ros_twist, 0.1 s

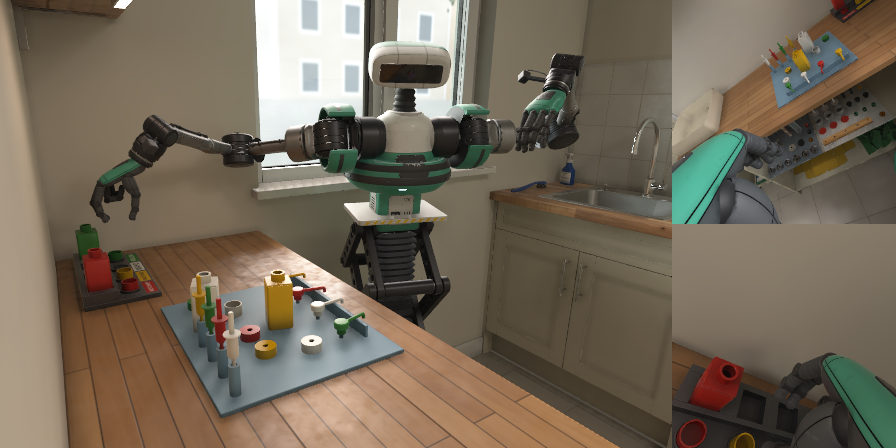R 172 -763 181, -1 -3 -100, 7 -100 3, 41, tips 15 19 124, 23 74 126, 6 74 126, -10 40 65, -21 40 59. L 298 236 338, 0 0 -100, -46 89 0, 96, tips 15 12 123, 21 -106 124, 4 -106 125, -13 -107 122, -28 -104 102. Base. Camera 1295 -510 438, -94 23 -26, 24 97 0

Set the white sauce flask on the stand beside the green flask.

right_twist: {linear: {x: 0.174, y: 0.125, z: 0.009}, angular: {x: 0.02, y: -0.01, z: 0.76}}
right_gripper: {position: 0.041}
right_thumb: {thumb_x: 0.000, thumb_y: 0.000, thumb_z: 0.000}
right_index: {index_x: 0.000, index_y: 0.000, index_z: 0.000}
right_middle: {middle_x: 0.000, middle_y: 0.000, middle_z: 0.000}
right_ring: {ring_x: 0.000, ring_y: 0.000, ring_z: 0.000}
right_little: {little_x: -0.004, little_y: -0.011, little_z: 0.008}
left_twist: {linear: {x: 0.000, y: 0.000, z: 0.000}, angular: {x: 0.00, y: 0.00, z: 0.00}}
left_gripper: {position: 0.096}
left_thumb: {thumb_x: 0.000, thumb_y: 0.000, thumb_z: 0.000}
left_index: {index_x: 0.000, index_y: 0.000, index_z: 0.000}
left_middle: {middle_x: 0.000, middle_y: 0.000, middle_z: 0.000}
left_ring: {ring_x: 0.000, ring_y: 0.000, ring_z: 0.000}
left_little: {little_x: 0.000, little_y: 0.000, little_z: 0.000}
cmd_vel: {linear: {x: 0.000, y: 0.000}, angular: {z: 0.00}}
